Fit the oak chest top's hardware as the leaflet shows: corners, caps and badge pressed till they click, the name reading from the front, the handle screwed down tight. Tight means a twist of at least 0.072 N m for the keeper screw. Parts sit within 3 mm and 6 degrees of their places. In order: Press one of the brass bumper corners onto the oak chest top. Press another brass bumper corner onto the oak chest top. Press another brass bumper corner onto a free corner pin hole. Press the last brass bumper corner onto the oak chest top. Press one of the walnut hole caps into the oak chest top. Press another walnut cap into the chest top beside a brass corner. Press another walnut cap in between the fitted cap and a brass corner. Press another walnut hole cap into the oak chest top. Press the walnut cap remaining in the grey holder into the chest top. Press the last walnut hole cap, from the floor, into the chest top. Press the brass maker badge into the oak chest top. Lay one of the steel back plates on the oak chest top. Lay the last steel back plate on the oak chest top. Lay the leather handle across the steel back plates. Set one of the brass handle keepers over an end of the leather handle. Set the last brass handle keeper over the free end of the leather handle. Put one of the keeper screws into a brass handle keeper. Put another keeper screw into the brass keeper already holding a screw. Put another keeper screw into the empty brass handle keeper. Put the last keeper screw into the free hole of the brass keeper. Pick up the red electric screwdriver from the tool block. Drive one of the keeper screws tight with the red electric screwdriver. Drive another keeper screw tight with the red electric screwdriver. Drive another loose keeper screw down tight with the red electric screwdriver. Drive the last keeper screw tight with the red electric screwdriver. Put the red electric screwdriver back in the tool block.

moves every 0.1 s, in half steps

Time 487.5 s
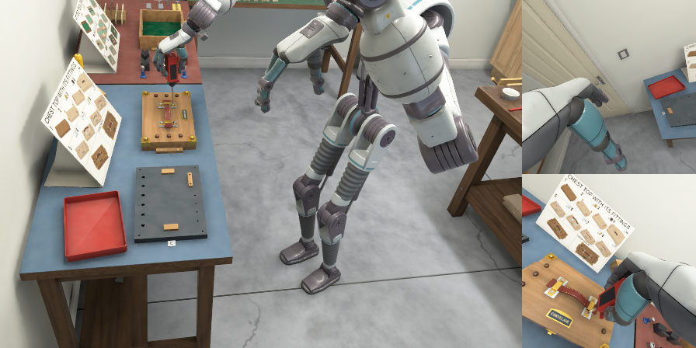C540 R432727665499600504402500479035t511528652i530580654m506587654e502646772 L526625463500600500586500550119t521514652i530370654m506370654e624655472

Rt519540488m500484495
Rt520540488i499481494
hold
Rt521540487
hold
R500516504501502497500t522541487
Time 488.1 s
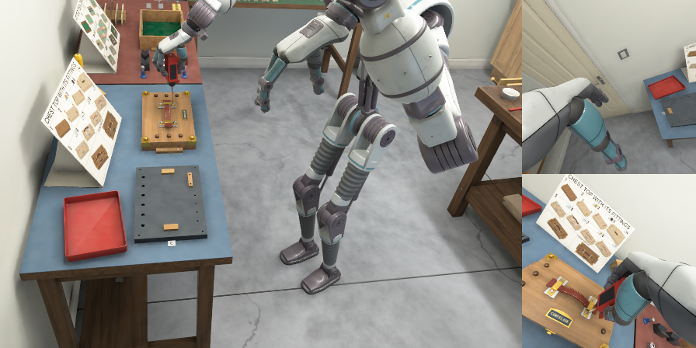C540 R432727665499600504402500479036t513528652i530581654m507587654e502646772 L526625463500600500586500550119t521514652i530370654m506370654e624655472

R500506504501492497500
R502498504500482500500t523541486m499484495
R503494503500476500500
R503494501500474500500
